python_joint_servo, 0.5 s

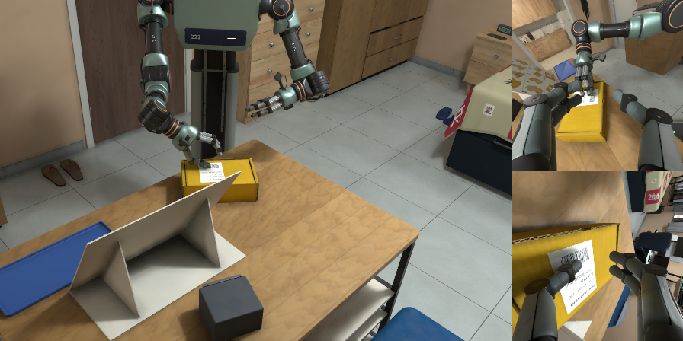R joints 44 -6 57 46 -97 -84, 616 -3 108, -5 76 -65, -7 64 76, 40, tips 0 -32 147, 12 25 147, -12 25 147. L joints 16 23 108 88 -81 17, 520 122 232, 25 -91 -32, -93 -14 -33, 45, tips 0 31 145, 12 -31 147, -12 -31 147. Torso joints 732. Base. Camera 1949 -10 955, -83 9 -56, 7 100 7
right.servo_j([0.759, -0.108, 0.997, 0.800, -1.697, -1.463])
right.gripper.move(0.040)
right.move_thumb(0.000, -0.032, 0.147)
right.move_index(0.012, 0.025, 0.147)
right.move_middle(-0.012, 0.025, 0.147)
left.servo_j([0.271, 0.398, 1.881, 1.532, -1.419, 0.297])
left.gripper.move(0.045)
left.move_thumb(0.000, 0.031, 0.145)
left.move_index(0.012, -0.031, 0.147)
left.move_middle(-0.012, -0.031, 0.147)
torso.move(0.732)
base.move(0.000, 0.000, 0.000)

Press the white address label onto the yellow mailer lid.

right.servo_j([0.758, -0.104, 0.931, 0.801, -1.673, -1.493])
right.gripper.move(0.042)
right.move_thumb(0.000, -0.035, 0.147)
right.move_index(0.012, 0.024, 0.147)
left.servo_j([0.275, 0.396, 1.872, 1.531, -1.421, 0.294])
left.move_middle(-0.012, -0.030, 0.147)
